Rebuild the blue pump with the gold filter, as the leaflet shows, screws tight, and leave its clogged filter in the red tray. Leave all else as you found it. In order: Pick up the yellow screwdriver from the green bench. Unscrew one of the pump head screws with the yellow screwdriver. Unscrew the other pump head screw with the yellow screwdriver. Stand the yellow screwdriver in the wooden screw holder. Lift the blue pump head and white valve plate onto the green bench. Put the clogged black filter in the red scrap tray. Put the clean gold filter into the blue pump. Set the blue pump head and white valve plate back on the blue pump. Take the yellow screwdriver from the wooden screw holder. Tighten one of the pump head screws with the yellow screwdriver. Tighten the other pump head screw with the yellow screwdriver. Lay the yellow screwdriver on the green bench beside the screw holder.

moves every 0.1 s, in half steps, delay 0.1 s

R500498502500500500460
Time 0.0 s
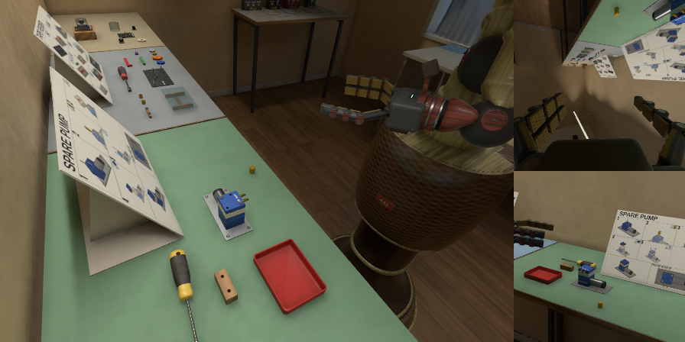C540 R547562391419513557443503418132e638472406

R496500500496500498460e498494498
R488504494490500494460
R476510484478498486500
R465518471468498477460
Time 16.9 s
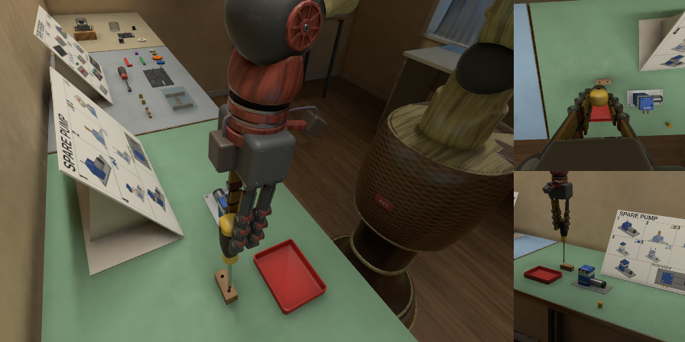C540 R498579312492600495453501588031e584468370

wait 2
R502500504500502502500
R502504504500508502500
R502508502500512500500
R502508502500512500500
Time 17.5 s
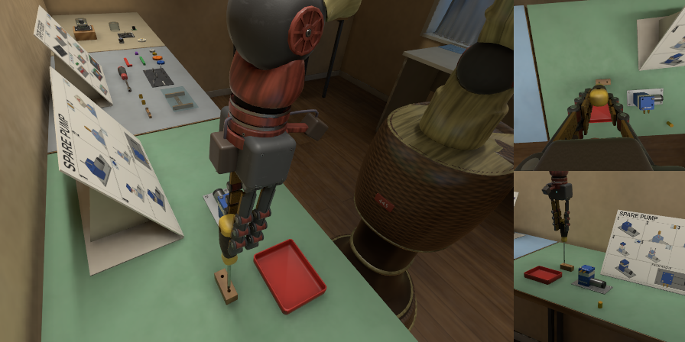C540 R498580312491599495457500590031e584468369

R502510502500504500500
R502508504500492500500
R500508506500482500500
R500508506500476500500
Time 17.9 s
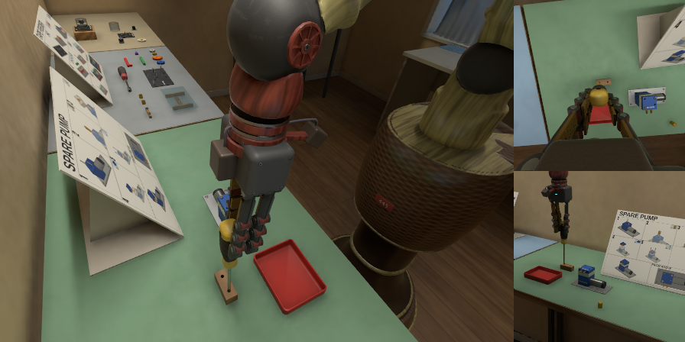C540 R498583312491599495454500589031e583469369

R500508506500482500500
R502508504500498500500
R502508502500514500500
R502508500500516500500
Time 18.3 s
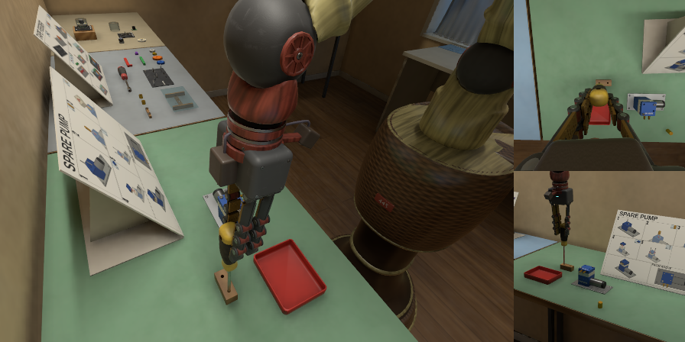C540 R498585312491599495451500587031e582470369

R502506502500512500500
R502504502
hold
hold
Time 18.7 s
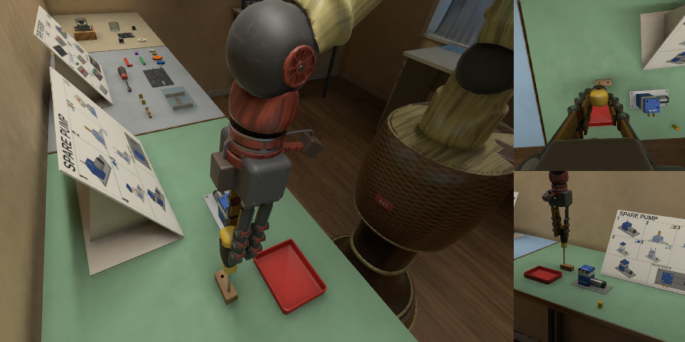C540 R498586312491599495456500590031e582470368

R500496504500500500525
Re496514498
hold
hold
hold
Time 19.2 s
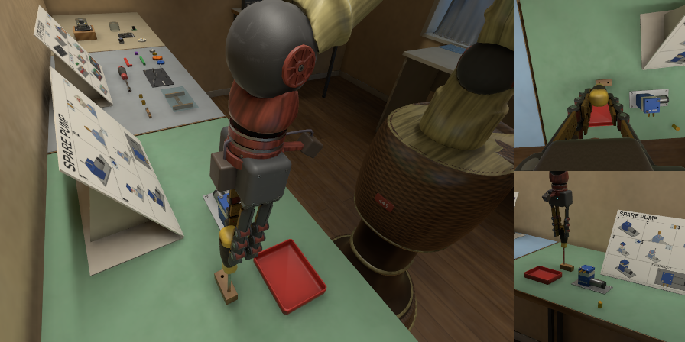C540 R498586312491599495456500590035e582471368

hold
hold
hold
hold
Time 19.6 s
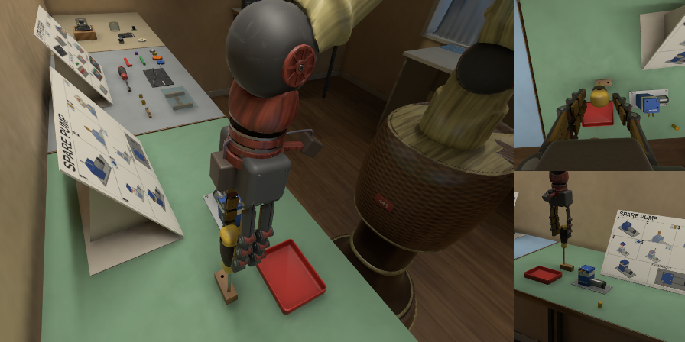C540 R498586312491599495456500590056e582471368

hold
R500494502500500498500
R496492500502498496500
R490488498504498492500
R486486498504496490500
R486486498502496490500
